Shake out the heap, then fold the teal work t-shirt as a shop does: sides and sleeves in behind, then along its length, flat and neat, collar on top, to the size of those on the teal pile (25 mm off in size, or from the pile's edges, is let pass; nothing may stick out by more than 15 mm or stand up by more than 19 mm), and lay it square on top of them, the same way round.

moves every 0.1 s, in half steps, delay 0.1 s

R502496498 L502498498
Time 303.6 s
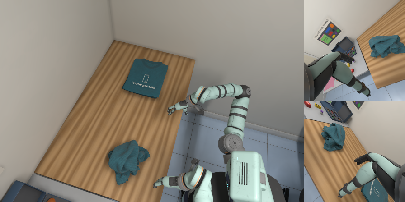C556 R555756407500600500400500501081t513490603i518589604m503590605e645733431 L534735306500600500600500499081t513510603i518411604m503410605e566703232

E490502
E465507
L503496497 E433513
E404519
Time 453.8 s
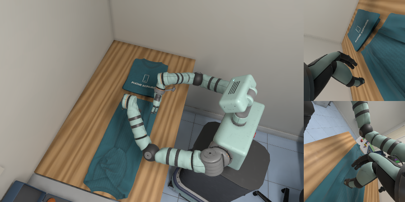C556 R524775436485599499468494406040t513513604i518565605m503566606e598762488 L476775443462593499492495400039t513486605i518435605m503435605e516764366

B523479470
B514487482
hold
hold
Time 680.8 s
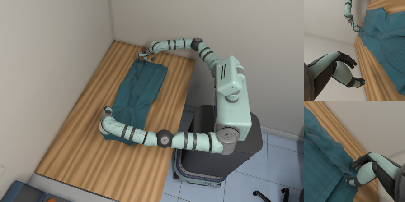C556 R500799547497600501404497528031t513517604i518561605m504562606e598748545 L450771410457586526484521404044t513489605i518433605m503432606e534742362

R502492498t500498500i500501500m500501500
R503482495501500504500t500499500
R505470493501500506500t500498500i500501500m500501500
R507464493503500506500t500499500m500501500
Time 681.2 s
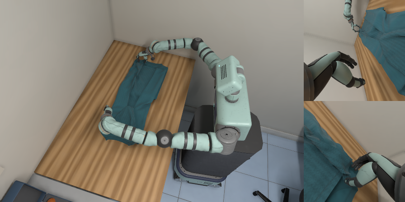C556 R500797547496600501404496528034t513516604i518563605m503562606e599747545 L450771410457586526484521404044t513489605i518433605m503432606e534742362

R507462493503500506500t500499500i500501500m500501500
R507462493501500506500t500499500i500501500
R507466493501500504500
R505478495e502488500
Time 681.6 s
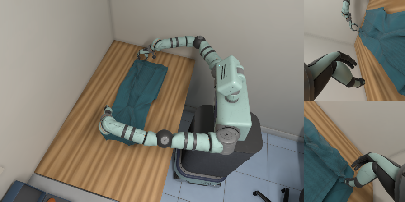C556 R501790546491600503405491528036t513515604i518564605m503564606e601744547 L450771410457586526484521404044t513489605i518433605m503432606e534742362

R504492497500500502500
R502496498
hold
hold
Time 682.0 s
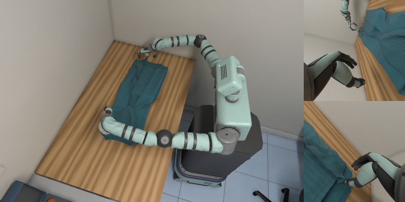C556 R501788546490599503405489528036t513515604i518564605m503564606e602742547 L450771410457586526484521404044t513489605i518433605m503432606e534742362

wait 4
R511508492500500498500t500502500i500499500m500499500
R520520487t500508499i500495499m500497499
R525524488500500498500t500505500i500495500m500495500
R525524488499500496500i500498500m500498500
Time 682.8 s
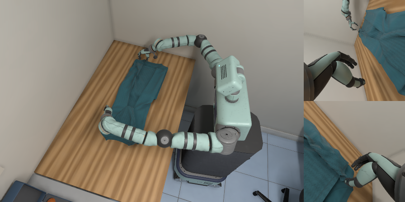C556 R504791544491600503405490528030t513519604i518561605m503562605e604742548 L450771410457586526484521404044t513489605i518433605m503432606e534742362

R524524486t501508498i500495499m500496499
R521524489500500498500t500502500i500497500m500496500
R513520492t500503500m500498500
R505516495500500498500t500509498i500494499m500496499
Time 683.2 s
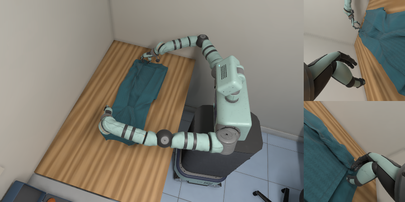C556 R508796543493600502404492528021t513524603i518557604m504558605e606743548 L450771410457586526484521404044t513489605i518433605m503432606e534742362

R500512498t500498500i500501500m500499500
R498510500t500505499i500496499m500497499
R492506501t499495502i500502501m500501501
R484500502
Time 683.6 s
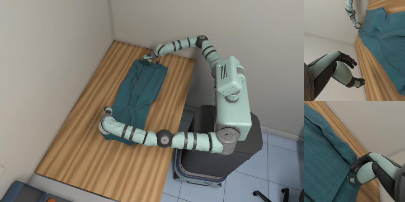C556 R508801543494600502404493528015t513527603i518554604m504555604e605745548 L450771410457586526484521404044t513489605i518433605m503432606e534742362

R478498503
R479498505t500498500
hold
R500496498
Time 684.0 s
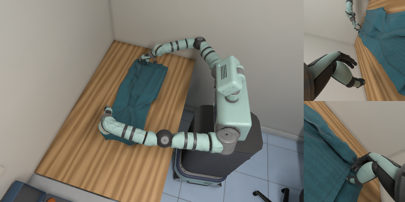C556 R503801544494600502404493528020t512523605i518556605m503556605e602747547 L450771410457586526484521403044t513489605i518433605m503432606e534742362

hold
hold
R502500498
R500504498
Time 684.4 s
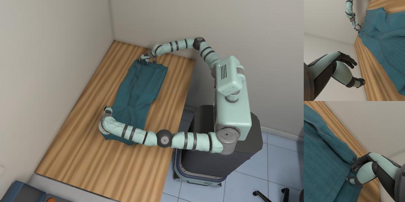C556 R503801544494600502404493528021t512522604i518556605m503556605e601747547 L450771410457586526484521404044t513489605i518433605m503432606e534742362

R502504498
R502504498
hold
hold
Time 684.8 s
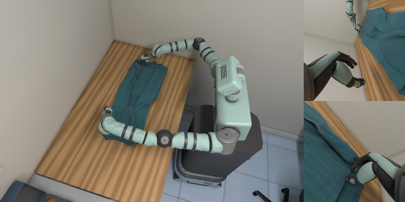C556 R503803544493600502404493528021t512522604i518556605m503556605e601748546 L450771410457586526484521404044t513489605i518433605m503432606e534742362

hold
R502490502500500498500t500499500i500502500m500501500
R503484506
R499488508500500498500
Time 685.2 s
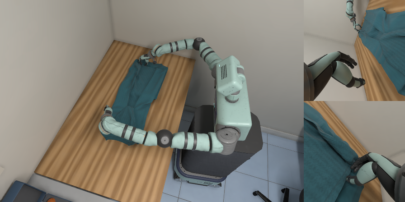C556 R503802544494600502404494528021t512522604i518556605m503556605e601748546 L450771410457586526484521404044t513489605i518433605m503432606e534742362

R497494507
R498500502
R500502500
R502502498i500499500
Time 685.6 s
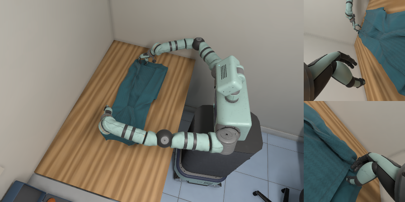C556 R502802546495600502404495528023t512522604i518558605m503557605e600748546 L450771410457586526484521404044t513489605i518433605m503432606e534742362

R502502498
R502500498
hold
hold
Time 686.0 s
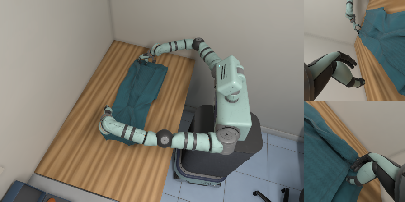C556 R502803546495600502404495528022t512522604i518557605m503557605e600748546 L450771410457586526484521404044t513489605i518433605m503432606e534742362

R504498497t500501500m500499500
Rt501505499i500497499m500498499
R506498497t500502500i500498500m500497500
Rt500502500i500499500m500499500
R505496495t501507498i500495499m500498499
Rt500503500i500497500m500496500
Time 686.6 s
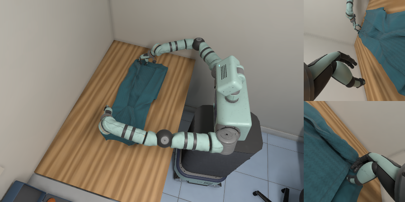C556 R503803545495600502404495529017t513526604i518555605m504554605e601748546 L450771410457586526484521404044t513489605i518433605m503432606e534742362

R506496497t500502501i500496501
Ri500497501m500496501
R506496497t500502501i500495500m500497500
R506498497t500504499i500495498
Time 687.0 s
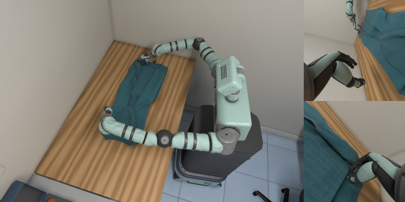C556 R503803545495600502404495528011t513527605i518553606m504550605e601748546 L450771410457586526484521404044t513489605i518433605m503432606e534742362

R506498497t500502500i500496500m500498500
Rt500503499i500497499
R504496497t500508497i499494498m500497498
R506498497t500503500i500495500m500495500
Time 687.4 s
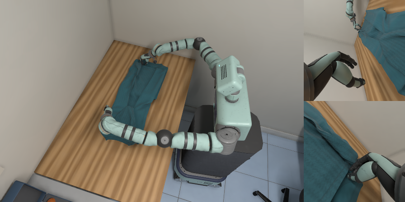C556 R504803545495600502404495528003t513532604i518548605m504548605e602748547 L450771410457586526484521404044t513489605i518433605m503432606e534742362

R504496497
Rt500499502i500497501m500497501
Rt500502501i500494499m500495500
Rt500504500i500493498m500495500
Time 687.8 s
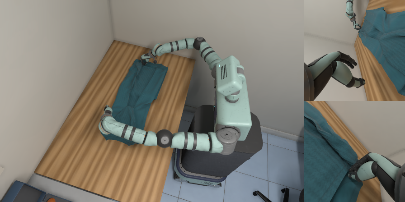C556 R504803545495600502404495529000t513534605i518544606m504543606e602747547 L450771410457586526484521404044t513489605i518433605m503432606e534742362

Rt500505500m500495500
R504496497t500506499
Rt500507499i499498499m500498499
R504492497t501513495i499493497m500495497
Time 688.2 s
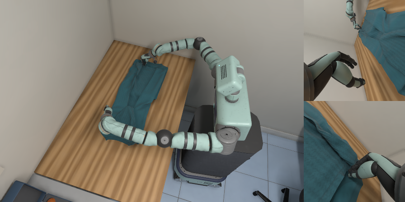C556 R504803545495600502404495528000t513535606i518542605m503539606e602747547 L450771410457586526484521404044t513489605i518433605m503432606e534742362

R508486497t502520492i498487495m501493496
R512478496t503524490i498484493m501492496
R514474496m501492496
R514474496
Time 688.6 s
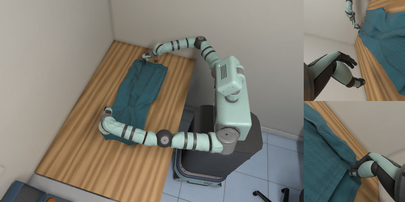C556 R506800545495600502404495528000t513538605i518542605m505538605e604746547 L450771410457586526484521404044t513489605i518433605m503432606e534742362

R514476496
R512478496i498484492
R508486497t500499500i500499500m499505500
hold
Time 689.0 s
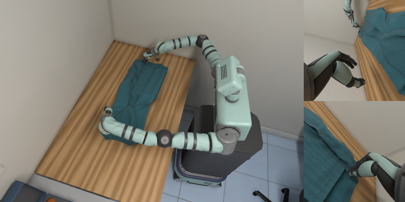C556 R508796544495600502404495528000t513538605i518543606m505538605e606743548 L450771410457586526484521404044t513489605i518433605m503432606e534742362

Ri500499500m499504500
Rt500501499i499497499
Ri500497499
Rt500501499i500498499
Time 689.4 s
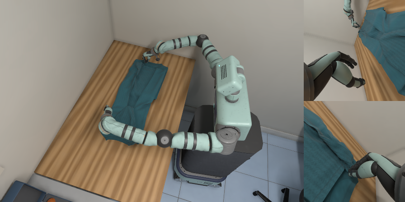C556 R508796545495600502404495528000t512536605i518543606m504541605e606743548 L450771410457586526484521404044t513489605i518433605m503432606e534742362

hold
hold
hold
Rm500499500
hold
hold
Ri500501500
Rt500503499
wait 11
Rt500502499
hold
Rt500503499
Rt500504498
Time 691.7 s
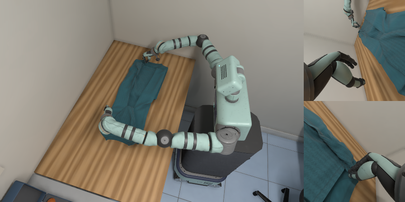C556 R508796544495600502404495528000t511534604i518541605m504541605e606743548 L450771410457586526484521404044t513489605i518433605m503432606e534742362

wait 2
R500498498505500493500
R498502498510498486500t500501499i501503500m500501499
R496502499512498486500t500494500i502509501m500508500
R496502499512500486500t500497500i501508501m500505500
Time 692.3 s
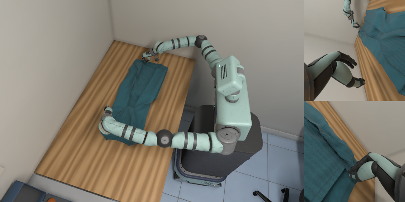C556 R508797545503600508404501527000t511533604i519542605m504543605e603744547 L450771410457586526484521403044t513489605i518433605m503432606e534742362

R496502499512500484500t500492500i501513501m500509500
R498504498512500484500t501497500i500508500m500502500
R498504498512500486500t501493501i499508499m500507501
R496502499512500486500t501493500i499507499m500508500
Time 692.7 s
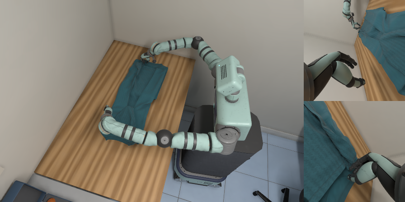C556 R507798545514598516404509528011t512527604i519552606m504550605e597745545 L450771410457586526484521403044t513489605i518433605m503432606e534742362

R496506499509500491500m500507500
R497510496t500497500
R500514498
R498512500
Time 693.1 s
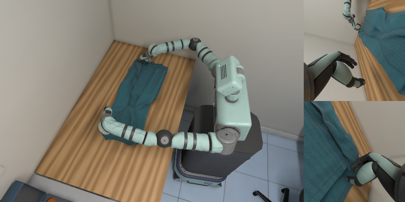C556 R506801545518596520405512528023t512521604i518557606m503556605e594747543 L450771410457586526484521404044t513489605i518433605m503432606e534742362

Rt501501500i500499500
R502500498
hold
Ri500501500
hold
R508498501
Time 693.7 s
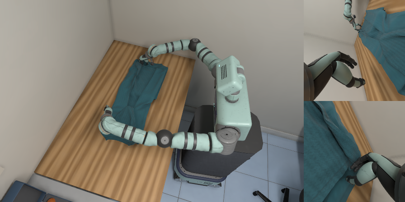C556 R505802546518596520405512528021t513522604i518556605m503557605e593747543 L450771410457586526484521404044t513489605i518433605m503432606e534742362

R514498502
R516498502
R519498503
R520498501
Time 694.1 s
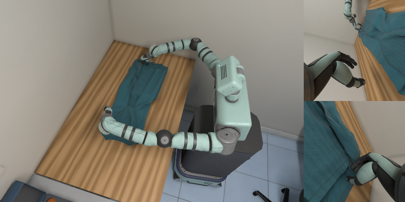C556 R508802546518596520405512528022t513522604i518557605m503557605e596746544 L450771410457586526484521404044t513489605i518433605m503432606e534742362

R520498497i499500500
R520498497
R522498497
R522498497i500498500
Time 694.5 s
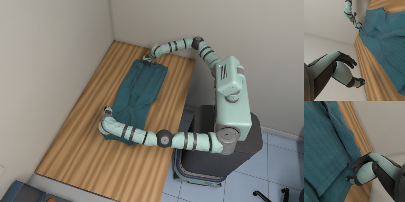C556 R512802546518596520405512528023t513522604i517558605m503557605e599745546 L450771410457586526484521404044t513489605i518433605m503432606e534742362

R522498497
R520498495
R520498497i500497499
R514498498
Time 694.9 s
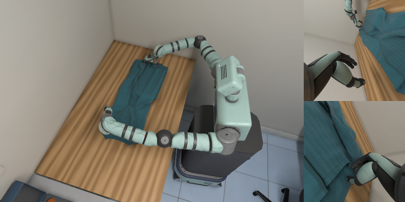C556 R516802546518596520405512528022t513522604i517557605m503557605e603743547 L450771410457586526484521404044t513489605i518433605m503432606e534742362

hold
Ri501498500
hold
R502496498
hold
Ri500500501
hold
Ri500501500
hold
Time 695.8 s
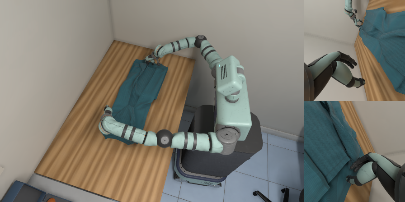C556 R517802546518596520405512528021t513522604i518555606m503557605e603743547 L450771410457586526484521404044t513489605i518433605m503432606e534742362

R502492498t500498500i500503499m500501500
R502480498i500503500
R502472498497500505500t500497500i499504500m500503500
R501474496492500513500i500502500m500502500
R503480493488500518500t500498500i500502500m500503500
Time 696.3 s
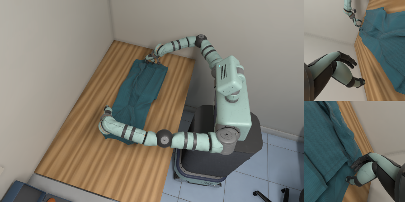C556 R517799546517597519405511528025t513520604i518558605m503558605e604742547 L450771410457586526484521404044t513489605i518433605m503432606e534742362

R501480494487502520500
R501484494490502516500
R501490496495500509500
hold
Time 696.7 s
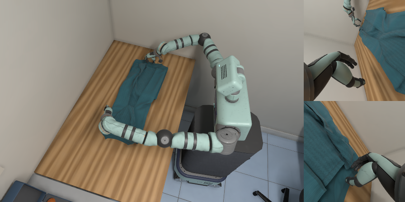C556 R516796544503599510404500528029t513519604i518560605m503561605e610739549 L450771410457586526484521404044t513489605i518433605m503432606e534742362

hold
hold
R490500497499500506500t500501500
R480504499500500514500t500506500i500497500m500498500
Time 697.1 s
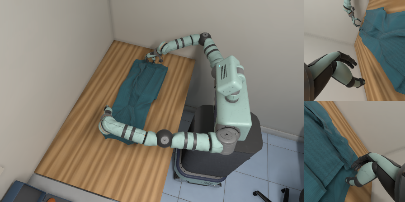C556 R515796544501600509404498528029t513519604i518560605m503561605e609740549 L450771410457586526484521404044t513489605i518433605m503432606e534742362

R476508501500500516500t500502500i500499500
R476508499498498516500t500504500i500496500m500495500e490514497
R476506499498498516500t500504500i500496500m500495500
R478506501498500516500i500496500m500495500
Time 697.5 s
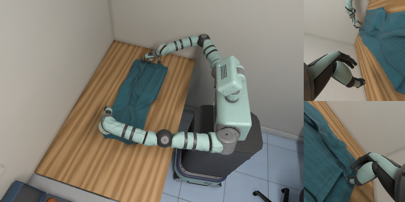C556 R508798545489599509405487528020t513523604i518556605m503556605e608743549 L450771410457586526484521404044t513489605i518433605m503432606e534742362

R488510498t500501500m500498500
R497510496501500504500t500505499i500497499m500498499
R502510500t500501500i500499500m500498500
R504510497t500503499i500498500m500499500
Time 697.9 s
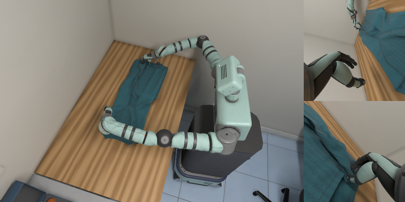C556 R507801545484598508406483528013t513527604i518553605m503553605e608745548 L450771410457586526484521404044t513489605i518433605m503432606e534742362

R502506498t501510497i500494498m500497499
R502500498t502517494i499488496m500494498
Rt502516494
Rt501510496m500496499
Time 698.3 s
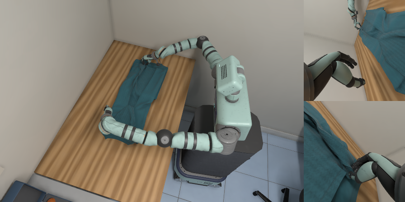C556 R507803545484598508406483528001t514535602i517548603m503549604e607746548 L450771410457586526484521404044t513489605i518433605m503432606e534742362

Rt501507497i500494498
Rt501507498i500495499
R500496498500500498500t500503499i500497499m500499500
R498496498499500496500t500496501i500502501m500503501
R498496498499500494500t499489502i500507501m500506501
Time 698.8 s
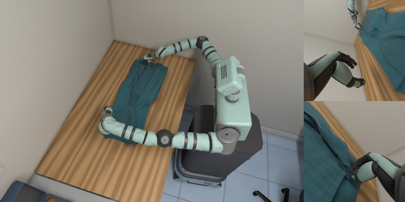C556 R506803545486599508405484528002t514534602i517548604m503549604e607746548 L450771410457586526484521404044t513489605i518433605m503432606e534742362

R498496498499500494500t499491502i500505501m500504501
R498496500499500494500t499489502i500508501m500506501
R498498500497500494500i500503500m500503500
R498498500497500496500t500489501i500505500m500505500
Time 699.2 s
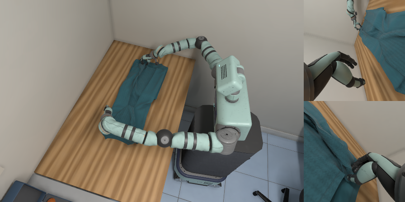C556 R505802545490599507405488528017t513525604i517555605m503555605e605746548 L450771410457586526484521404044t513489605i518433605m503432606e534742362

R498498498499500496500t500492501i500501500m500501500
R498498498499500496500t500489500i500504500m500504500
R498500500499500496500i500502500m500502500
R500500500t500489500i500504500m500504500
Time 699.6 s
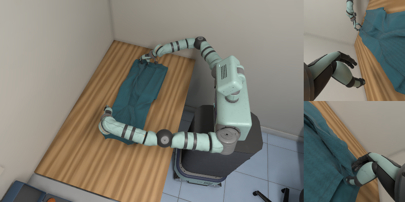C556 R504803545494600505404492528028t513518604i517559605m503559605e603746547 L450771410457586526484521404044t513489605i518433605m503432606e534742362

R500498500
R500498500500500498500t500490500i500504500m500504500
R500500498t500491500i500503500m500503500
R498500498500500498500t500492500i500503500m500503500
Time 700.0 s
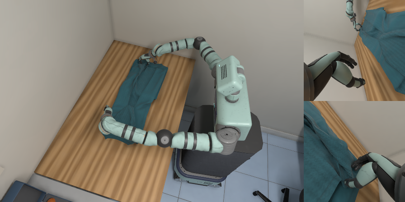C556 R504803546495600505404494528039t513512604i517563605m503563605e602747547 L450771410457586526484521404044t513489605i518433605m503432606e534742362

Rt500492500i500504500m500503500
R500498498500500498500m500503500
R498498500
Rt501497500
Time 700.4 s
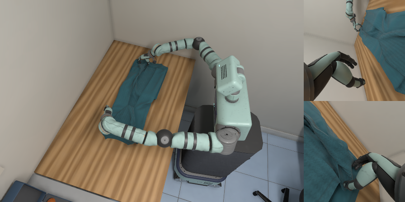C556 R503803546497600504404496528047t513507604i517566605m503567605e600747546 L450771410457586526484521404044t513489605i518433605m503432606e534742362

Rt500505501i500497500m500498500
Rt500515499i500492499m500495499
Rt501522497i500488498m500493498
Rt501521496i500489498m500493498
